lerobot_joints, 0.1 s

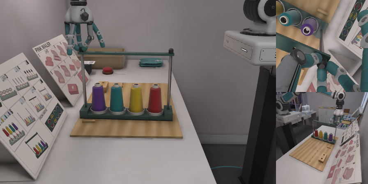R joints -7 53 52 0 74 39, 765 88 289, 0 1 -100, 85 -53 0, 12, tips 0 -14 146, 89 -29 145, 8 11 146, -8 11 146, -90 -29 145. Torso joints 729. Base. Camera 562 1058 471, -1 -94 -35, -100 1 1
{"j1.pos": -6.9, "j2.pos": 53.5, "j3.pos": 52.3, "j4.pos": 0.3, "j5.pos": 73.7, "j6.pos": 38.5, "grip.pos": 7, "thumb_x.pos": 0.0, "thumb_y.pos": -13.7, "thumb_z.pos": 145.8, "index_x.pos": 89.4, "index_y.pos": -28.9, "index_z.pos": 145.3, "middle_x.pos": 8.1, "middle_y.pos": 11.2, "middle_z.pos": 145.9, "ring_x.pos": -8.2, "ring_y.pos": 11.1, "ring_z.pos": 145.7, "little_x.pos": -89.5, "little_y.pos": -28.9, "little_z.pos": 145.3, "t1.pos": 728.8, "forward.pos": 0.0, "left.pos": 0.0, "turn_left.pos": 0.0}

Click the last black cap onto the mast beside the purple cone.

{"j1.pos": -6.9, "j2.pos": 53.8, "j3.pos": 52.7, "j4.pos": 0.3, "j5.pos": 73.3, "j6.pos": 38.5, "grip.pos": 0, "thumb_x.pos": 1.0, "thumb_y.pos": 5.7, "thumb_z.pos": 133.6, "index_x.pos": 90.0, "index_y.pos": -29.2, "index_z.pos": 144.8, "middle_x.pos": -4.3, "middle_y.pos": -5.0, "middle_z.pos": 133.6, "ring_x.pos": 3.1, "ring_y.pos": -4.5, "ring_z.pos": 133.1, "little_x.pos": -89.8, "little_y.pos": -29.1, "little_z.pos": 144.8, "t1.pos": 728.5, "forward.pos": -0.1, "left.pos": 0.1, "turn_left.pos": 0.0}
